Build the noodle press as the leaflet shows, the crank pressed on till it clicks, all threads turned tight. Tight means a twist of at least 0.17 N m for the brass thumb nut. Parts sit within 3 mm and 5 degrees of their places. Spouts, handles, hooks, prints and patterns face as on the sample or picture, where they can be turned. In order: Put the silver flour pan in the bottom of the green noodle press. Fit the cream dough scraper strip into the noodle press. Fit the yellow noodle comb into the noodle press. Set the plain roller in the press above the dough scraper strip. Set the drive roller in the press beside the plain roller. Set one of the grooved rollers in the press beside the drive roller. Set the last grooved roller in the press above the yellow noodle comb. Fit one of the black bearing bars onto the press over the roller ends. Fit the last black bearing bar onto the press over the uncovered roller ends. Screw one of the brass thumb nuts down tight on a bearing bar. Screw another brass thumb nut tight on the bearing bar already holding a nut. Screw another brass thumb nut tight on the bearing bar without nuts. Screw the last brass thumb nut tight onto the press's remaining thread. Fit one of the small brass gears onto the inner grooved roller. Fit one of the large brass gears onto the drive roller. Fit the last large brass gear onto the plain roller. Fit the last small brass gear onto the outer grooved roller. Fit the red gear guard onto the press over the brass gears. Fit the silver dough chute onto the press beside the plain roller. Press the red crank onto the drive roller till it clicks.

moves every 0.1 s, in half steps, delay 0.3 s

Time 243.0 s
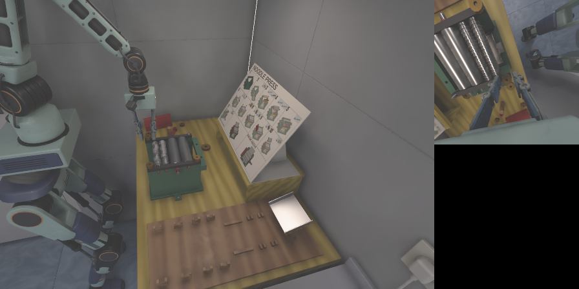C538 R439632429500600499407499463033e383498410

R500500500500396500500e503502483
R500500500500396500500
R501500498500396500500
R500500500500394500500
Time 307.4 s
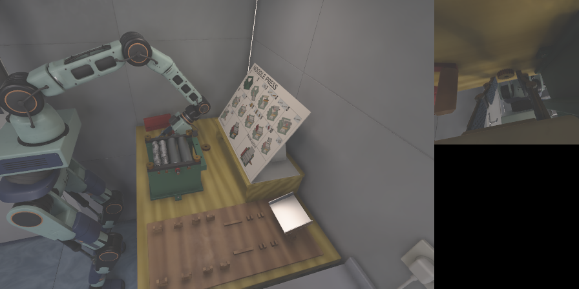C538 R438668457429564471537499407048e435559450

hold
hold
hold
R502488501
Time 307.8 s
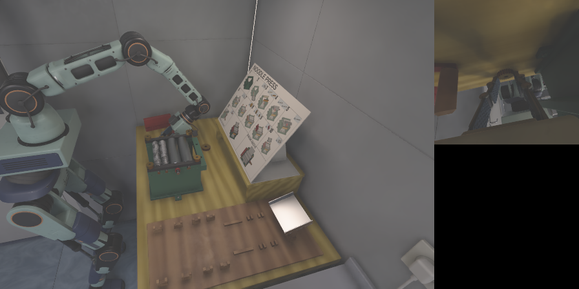C538 R438668457429564471537499407039e435559450

R502472501
R503458499497500498500
R504448498489504495500
R510438499473512486500
R517432499459518475500
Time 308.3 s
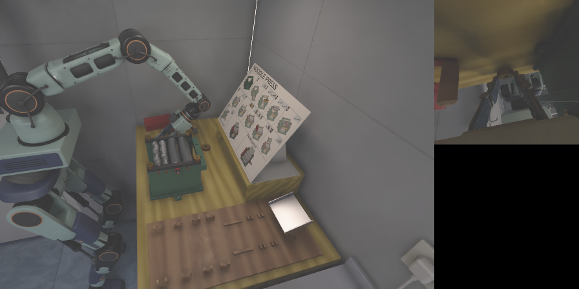C538 R439663457430565470537498407038e434555449

R523436497446524465500
R527444498439528458500
R529456499439530454500
R530470497441530450500
